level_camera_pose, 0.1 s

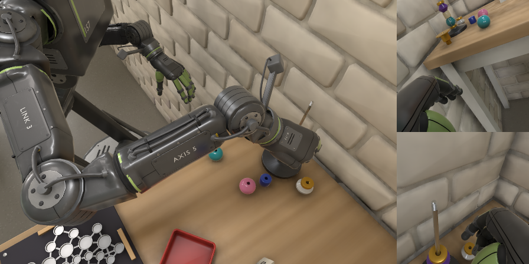R 208 503 319, 23 87 44, 88 1 -47, 37, tips 15 11 124, 15 82 126, 7 43 74, -10 40 66, -21 39 59. L -79 690 617, 13 95 -30, -82 27 50, 96, tips 15 12 123, 21 -106 124, 4 -106 125, -13 -107 122, -28 -104 102. Base. Camera 1553, 1 83 56, 100 -1 0
R552626330523587544588501453037t500500500i500500500m500500500r500500500l500500500 L480673404513595470418527550096t500500500i500500500m500500500r500500500l500500500 B500500500

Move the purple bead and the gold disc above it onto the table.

R552626330523587544588501453036r500501499
